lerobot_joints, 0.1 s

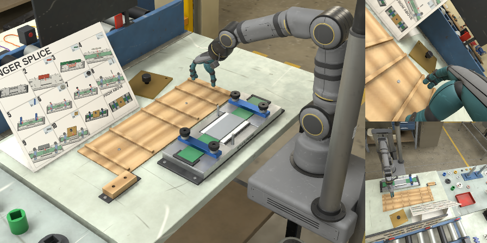R joints 4 -5 5 121 -7 27 5, 472 3 91, 0 -8 -100, 100 0 0, 62, tips 13 2 105, 20 76 106, 5 77 105. Torso joints 427. Base. Camera -411 1136 953, 53 -62 -58, -77 -64 -2
{"j1.pos": 4.4, "j2.pos": -4.6, "j3.pos": 4.9, "j4.pos": 120.7, "j5.pos": -7.3, "j6.pos": 27.3, "j7.pos": 4.5, "grip.pos": 77, "thumb_x.pos": 13.1, "thumb_y.pos": 2.0, "thumb_z.pos": 104.7, "index_x.pos": 20.0, "index_y.pos": 76.4, "index_z.pos": 105.6, "middle_x.pos": 5.4, "middle_y.pos": 76.6, "middle_z.pos": 105.2, "t1.pos": 427.2, "forward.pos": 0.0, "left.pos": 0.0, "turn_left.pos": 0.0}

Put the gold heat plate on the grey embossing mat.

{"j1.pos": 4.3, "j2.pos": -1.4, "j3.pos": 5.1, "j4.pos": 117.3, "j5.pos": -8.1, "j6.pos": 27.6, "j7.pos": 5.3, "grip.pos": 66, "thumb_x.pos": 13.1, "thumb_y.pos": 6.0, "thumb_z.pos": 104.7, "index_x.pos": 20.0, "index_y.pos": 72.4, "index_z.pos": 105.6, "middle_x.pos": 5.4, "middle_y.pos": 71.6, "middle_z.pos": 105.2, "t1.pos": 427.2, "forward.pos": 0.2, "left.pos": -0.1, "turn_left.pos": 0.0}
